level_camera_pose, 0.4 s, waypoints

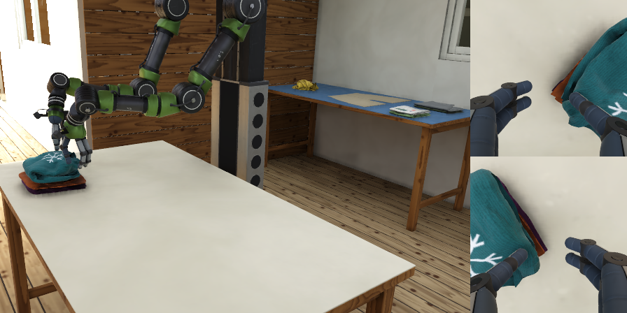R -675 489 1664, 0 100 -1, -15 1 99, 50, tips 0 -37 146, 12 30 147, -12 30 147. L -536 490 1453, -1 100 0, -87 -1 48, 49, tips 0 36 146, 12 -30 147, -12 -30 146. Base. Camera 609, 1 30 95, 100 -3 0
R331622666500600499485501599050t500500500i500500500m500500500 L366622613499600500413499548049t500500500i500500500m500500500 B500500500

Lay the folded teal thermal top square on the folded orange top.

R328615666498600498492502600042t500507499i500501500m500501500 L364615611498600498409499541042t500493499m500499500
